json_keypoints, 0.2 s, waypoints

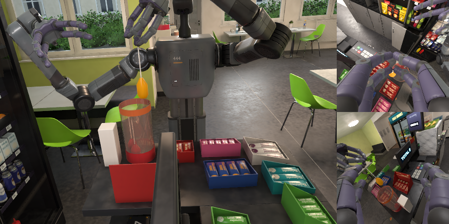R 481 -426 484, 66 70 -28, 59 -71 -39, 151, tips 22 -87 176, 22 87 176, -22 87 176, -22 -87 176. L 495 -187 496, 34 -58 -74, -86 -51 0, 0, tips 22 8 175, 22 -8 175, -22 -9 176, -22 11 175. Camera 1368 -52 606, -91 -4 -41, -2 100 -6
{"right": {"points": [402.5, -510.5, 517.1, 430.9, -365.8, 517.5, 531.9, -486.9, 450.5], "thumb": [22.1, -87.4, 176.0], "index": [22.1, 87.2, 176.1], "middle": [-22.1, 87.2, 176.1], "ring": [-22.1, -87.2, 176.1]}, "left": {"points": [453.5, -117.4, 584.6, 485.9, -191.9, 495.7, 503.1, -181.7, 495.7], "thumb": [22.1, 7.7, 175.4], "index": [22.1, -8.5, 175.1], "middle": [-22.1, -9.0, 175.7], "ring": [-22.1, 10.7, 175.4]}}

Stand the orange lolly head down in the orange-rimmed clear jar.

{"right": {"points": [402.9, -510.2, 517.1, 431.2, -365.5, 517.5, 532.2, -486.5, 450.5]}, "left": {"points": [426.8, -142.1, 578.8, 456.2, -217.3, 489.5, 473.8, -207.8, 489.5], "thumb": [22.1, 6.0, 174.8], "index": [22.1, -5.8, 173.8], "middle": [-22.1, -5.4, 174.1], "ring": [-22.1, 7.3, 173.9]}}
